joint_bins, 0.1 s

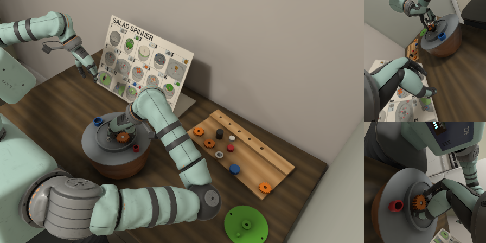R joints 61 48 -32 125 137 -103 -25, 360 -69 152, 18 19 -96, -70 71 0, 26, tips 12 12 104, 12 66 105, 6 37 58. L joints 64 77 -38 111 135 -82 -10, 465 206 172, 0 0 -100, -17 99 0, 24, tips 13 -14 104, 13 -64 105, 6 -36 62. Torso joints 187. Base. Camera -8 -572 878, 54 40 -74, 62 -78 3

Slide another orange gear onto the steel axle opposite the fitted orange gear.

134 132 129 126 132 130 135 84 128 128 128 128 128 128 128 128 128 128 128 128 128 128 128 128 76 128 128 128 128 128 128 128 128 128 128 128 128 128
